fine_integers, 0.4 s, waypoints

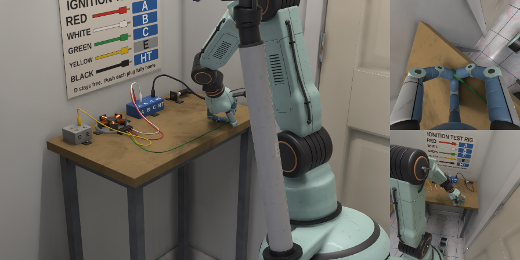R 345 -205 806, 3 -56 -83, -3 83 -56, 8, tips 0 -11 131, 11 4 132, -12 5 133. Base. Camera -608 1129 1480, 58 -71 -40, -77 -64 1
34475,-20539,80551,-619,29875,-9176,795,0,-1112,13087,1117,444,13240,-1183,484,13275,0,0,0

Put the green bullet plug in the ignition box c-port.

34518,-19962,83473,-576,29809,-9205,0,0,-815,12971,267,195,12640,-233,185,12675,-12,5,0
